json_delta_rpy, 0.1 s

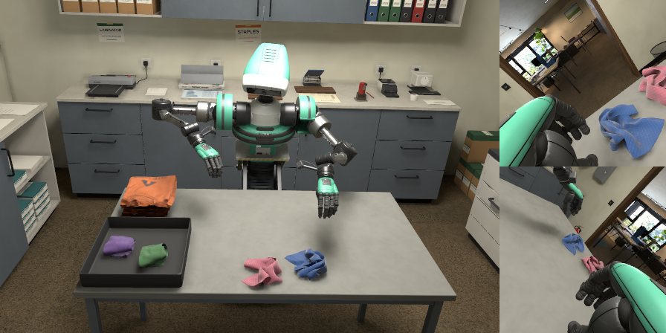R 467 -232 182, 21 18 -96, 72 64 27, 29, tips 15 25 124, 21 69 125, 4 69 125, -13 70 122, -27 71 110. L 731 181 155, 33 -4 -94, -94 6 -33, 28, tips 15 -25 124, 21 -67 125, 4 -68 125, -12 -67 122, -28 -70 109. Base. Camera 2095 -156 1012, -90 4 -44, 3 100 3

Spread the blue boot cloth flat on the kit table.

{"right": {"position": {"x": -1.0, "y": 1.5, "z": -2.1}, "rotation": {"roll": 0.0, "pitch": 0.4, "yaw": 0.2}, "grip": 0.31}, "left": {"position": {"x": 7.0, "y": -10.2, "z": -8.0}, "rotation": {"roll": -0.3, "pitch": -1.6, "yaw": -1.5}, "grip": 0.21, "thumb": {"thumb_x": 0.1, "thumb_y": -1.7, "thumb_z": 0.0}, "index": {"index_x": 0.0, "index_y": 1.4, "index_z": 0.0}, "middle": {"middle_x": 0.0, "middle_y": 1.3, "middle_z": 0.0}, "ring": {"ring_x": 0.0, "ring_y": 1.4, "ring_z": 0.0}, "little": {"little_x": 0.0, "little_y": 1.2, "little_z": -0.1}}}
